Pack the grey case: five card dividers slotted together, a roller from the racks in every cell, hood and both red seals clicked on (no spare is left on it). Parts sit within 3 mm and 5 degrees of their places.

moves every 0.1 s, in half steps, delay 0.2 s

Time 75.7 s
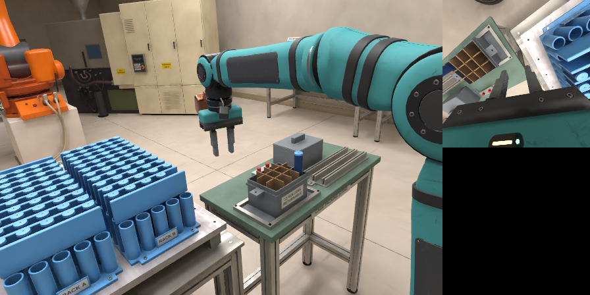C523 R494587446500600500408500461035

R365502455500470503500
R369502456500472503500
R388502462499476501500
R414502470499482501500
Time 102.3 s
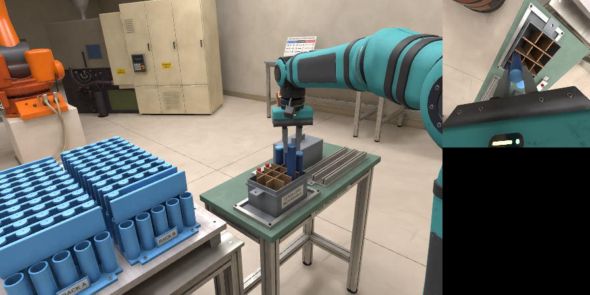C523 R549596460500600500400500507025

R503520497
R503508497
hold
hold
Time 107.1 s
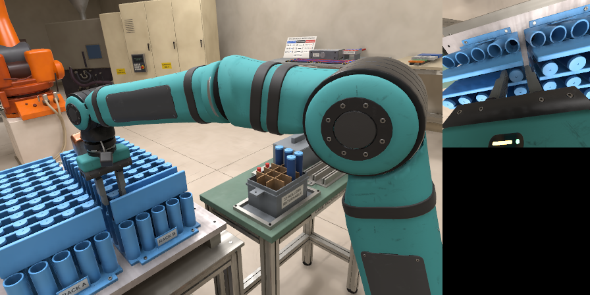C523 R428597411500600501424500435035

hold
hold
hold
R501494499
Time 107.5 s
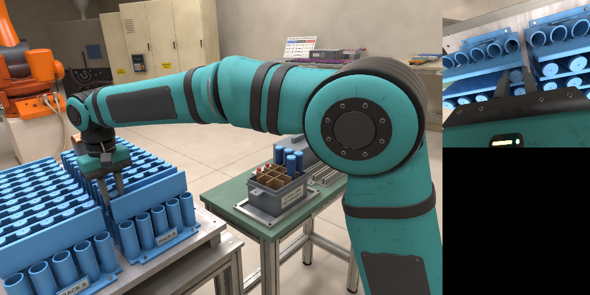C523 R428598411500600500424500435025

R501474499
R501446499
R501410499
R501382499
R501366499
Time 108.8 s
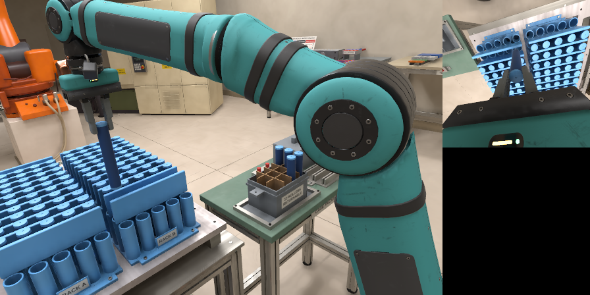C523 R431551412499600501423500436025

R624502557500524500500
R624506560501522499500
R624508560501522499500
R624510560501524499500
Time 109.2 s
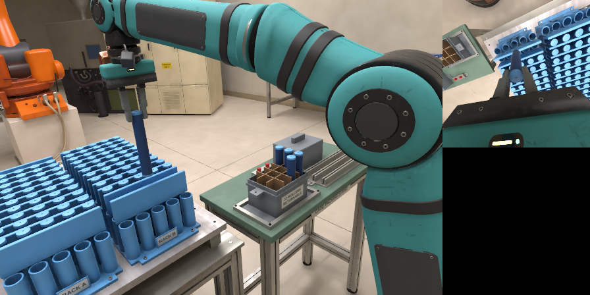C523 R451550422499600500415499448025

R623512558501524499500
R624516557501524499500
R624522557501522499500
R621526557501524499500
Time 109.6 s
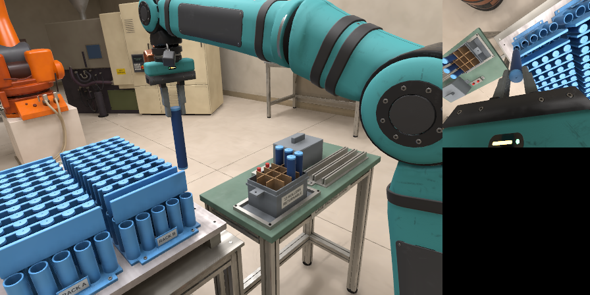C523 R472552433499600500408499460025

R621528557501524499500
R621528557501524499500
R621530557501522499500
R621530557501522499500
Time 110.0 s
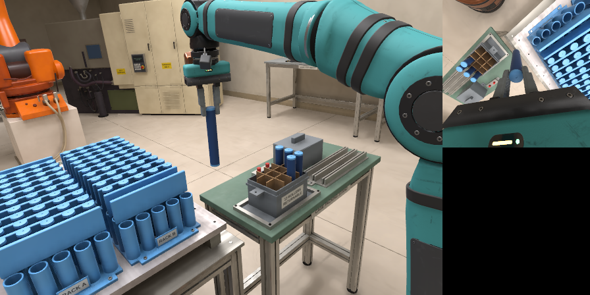C523 R493557443499600500404499474025

R621530557500524497500
R621528557500524497500
R621530557501524499500
R620532556501522499500
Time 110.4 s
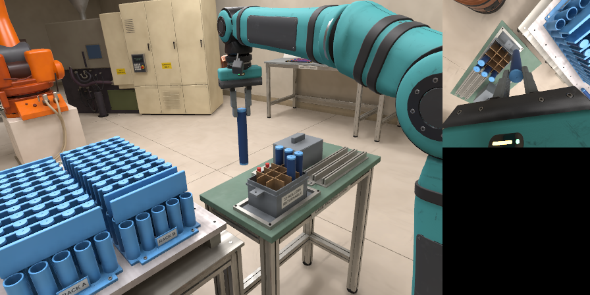C523 R514562453500600499401500488025

R616536555501522499500
R597538545501520499500
R572536534501516499500
R540524518
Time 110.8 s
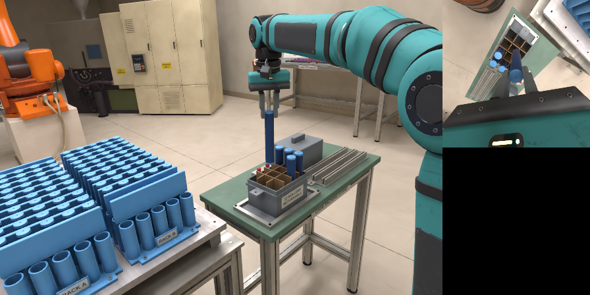C523 R535568463500600499400500501025

hold
hold
R503498497
hold
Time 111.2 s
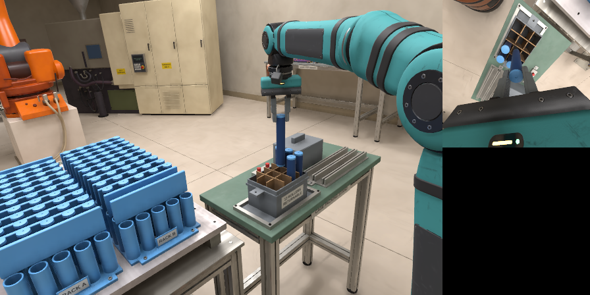C523 R542573467500600500400500507025

hold
hold
R500516497
R500536497
R500566497
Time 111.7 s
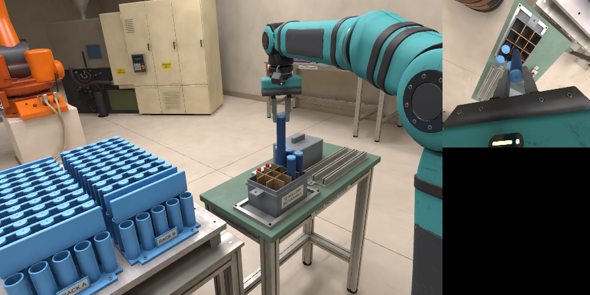C523 R542573467500600500400500507025

R501586499
R501600499
R503600497
R501586496
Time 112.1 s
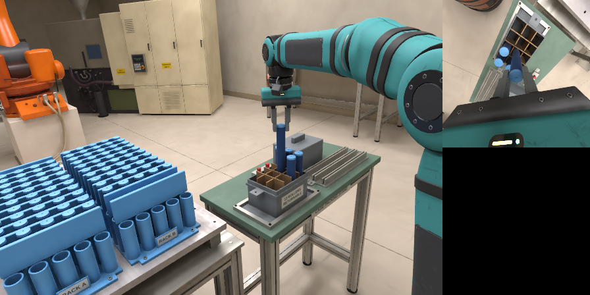C523 R542583467500600500400500507025

R501566496
R500548497
R500536497
R500522497
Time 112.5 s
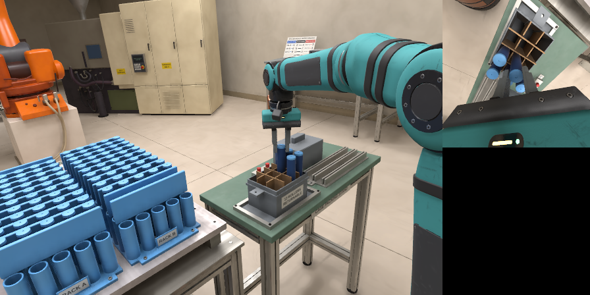C523 R542599467500600500400500507025

hold
hold
hold
R501498499500500500510
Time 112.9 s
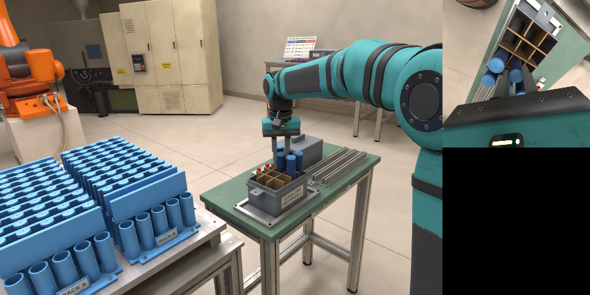C523 R542604467500600500400500507025

hold
hold
hold
R500484497
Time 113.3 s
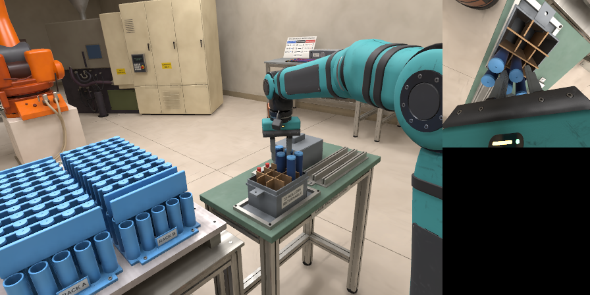C523 R542604467500600500400500507035

R500462497
R496432496
R487408493
R461408489500494500500
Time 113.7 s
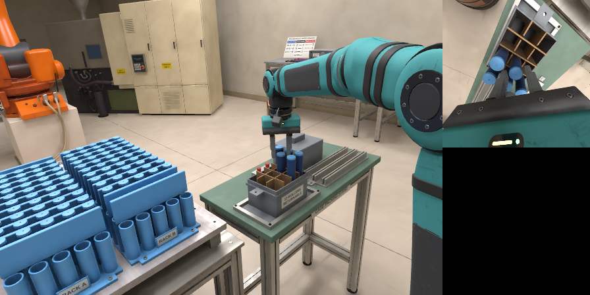C523 R542601467500600500400500507035

R429428483500482500500
R397460476500470500500
R380484471500466500500
R374496469500466500500
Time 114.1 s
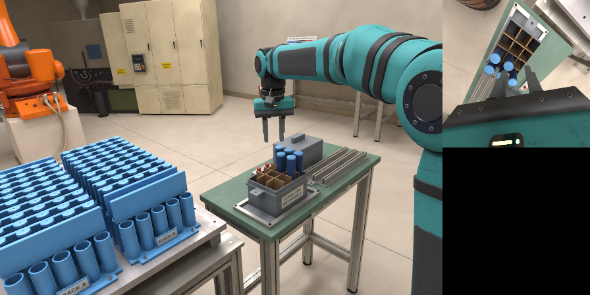C523 R534587465500600500400500501035

R371502469499466501500
R370502467499466501500
R368504469499466501500
R368502469500466503500
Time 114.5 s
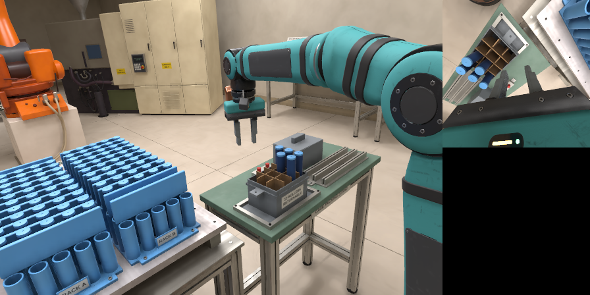C523 R512586460501600500402501480035

R368504469500466503500
R370502467500466503500
R370502467500468500500
R368502469500468500500
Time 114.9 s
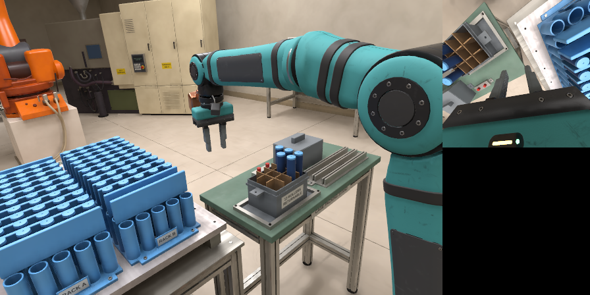C523 R489587455501600500408501460035

R370504470499468501500
R383504471500470503500
R404502477500474503500
R436500482500482503500
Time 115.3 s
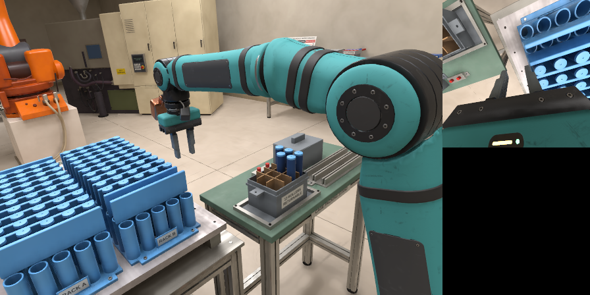C523 R466588450501600500418501443035

R466498490
hold
hold
hold
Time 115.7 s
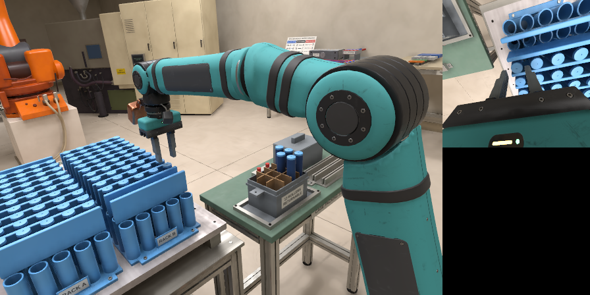C523 R455588448500600500424500435035

R500514497
R500532497
R500546497
R501546496
R501530496
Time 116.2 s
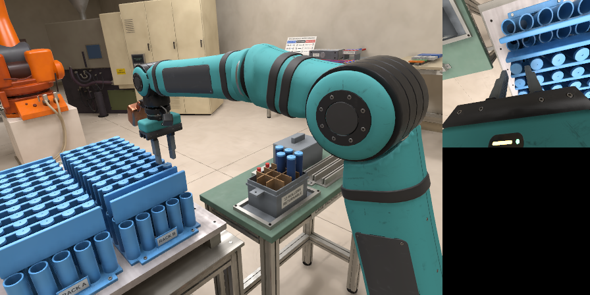C523 R455591448500600500424500435035

R503514497
hold
R501498499500500500464
hold
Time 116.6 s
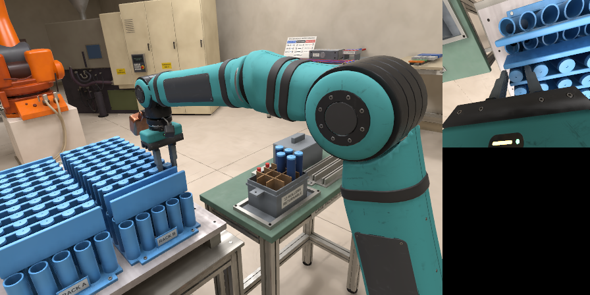C523 R455597448500600500424500435035

hold
hold
R500494497
R500474497
R500448497
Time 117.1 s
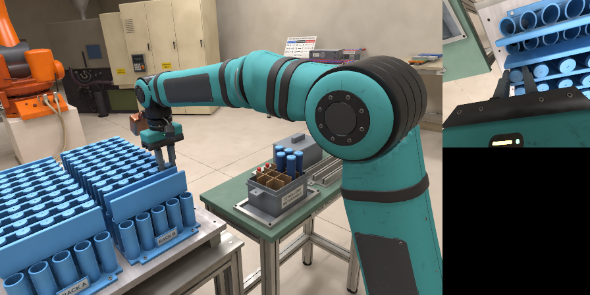C523 R455597448500600500424500435025

R501412499
R503386497
R501368499
R501364496
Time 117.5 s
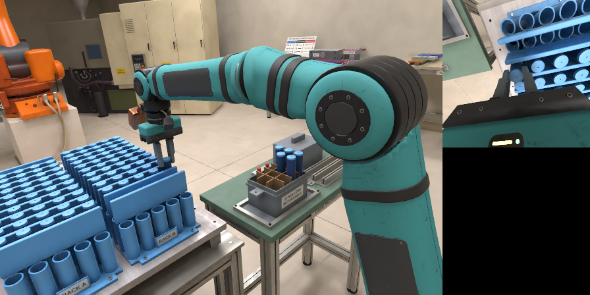C523 R455590448500600500424500435025

R500364497
R503366497
R513380501500502500500
R527402506500504500500
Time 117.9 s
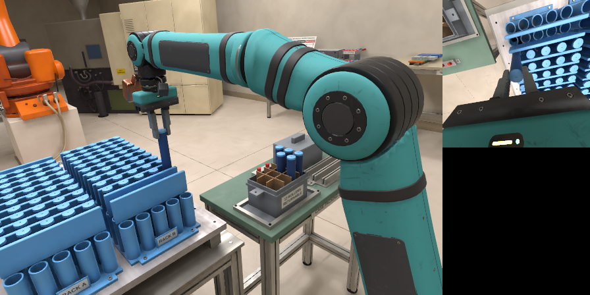C523 R455568448500600500424500435025

R553444513500514500500
R580480522500524500500
R605510531501532499500
R618522535501534499500
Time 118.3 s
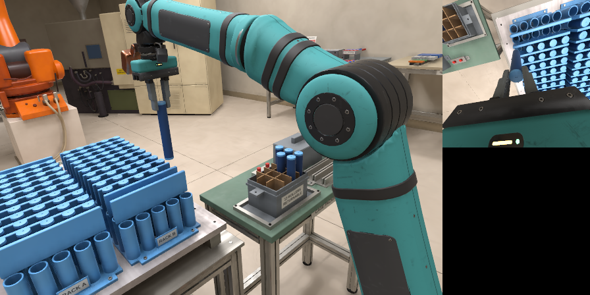C523 R459550449500600500422500437025

R622528536501532499500
R625530536501532499500
R625530536501532499500
R625530536501532499500
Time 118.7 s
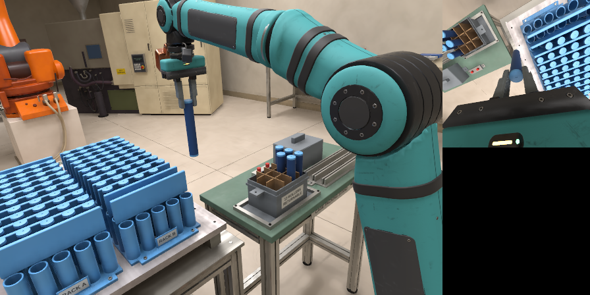C523 R478553455500600500412500453025

R623530537500532500500
R623532537500534500500
R625532539501534499500
R626532537501534499500
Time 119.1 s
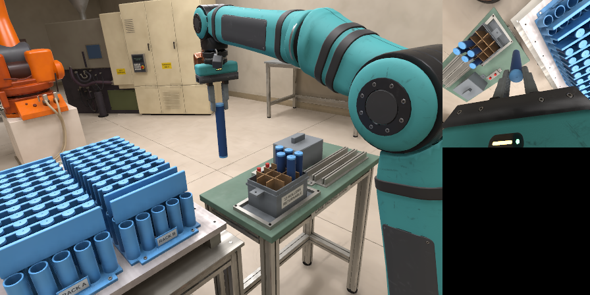C523 R499559462500600500404500472025

R625534536501534499500
R618538535501532499500
R596540528500528497500
R573536521500522497500
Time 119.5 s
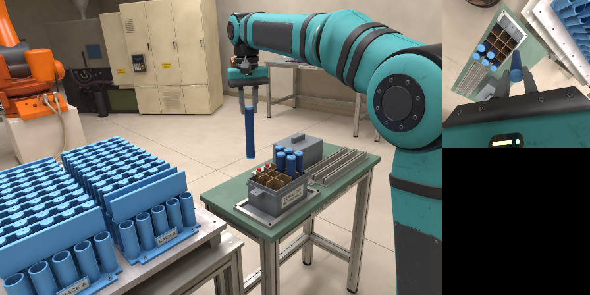C523 R521565469499600500400499492025

R542522511
hold
R504500498
hold
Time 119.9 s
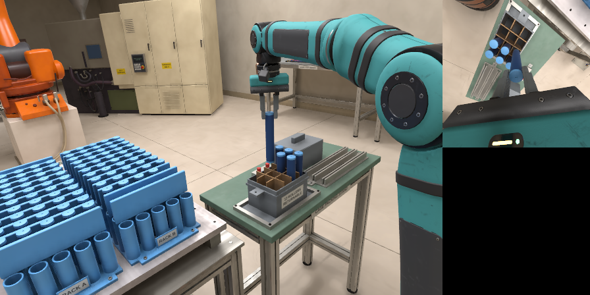C523 R535572474500600499400500507025

hold
hold
R501516499
R503538500
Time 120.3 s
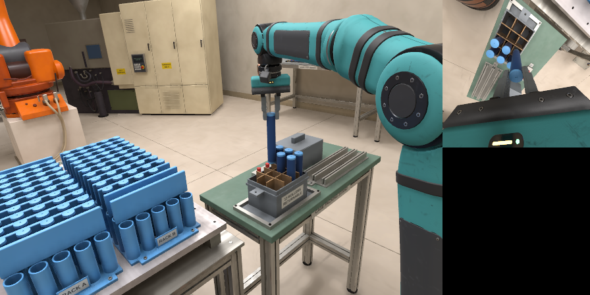C523 R535573474500600500400500507025

R503568500
R501586499
R501598496
R501598496
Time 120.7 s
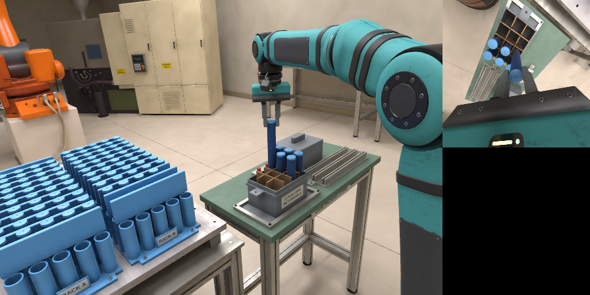C523 R536580474500600499400500507025

R503586497
R501568499
R501550499
R500536497
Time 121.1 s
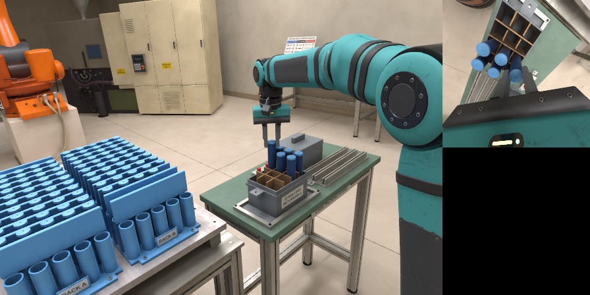C523 R536597474500600499400500507025

R500522497
hold
hold
hold
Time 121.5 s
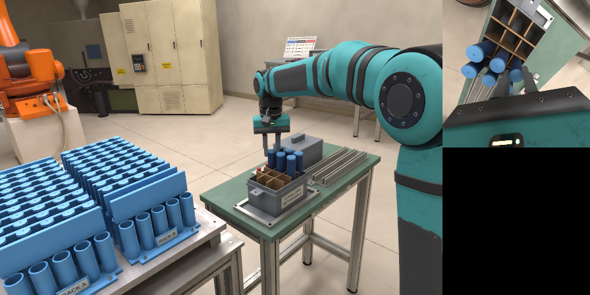C523 R536604474500600500400500507025

R501498499500500500510
hold
hold
hold
R501484496
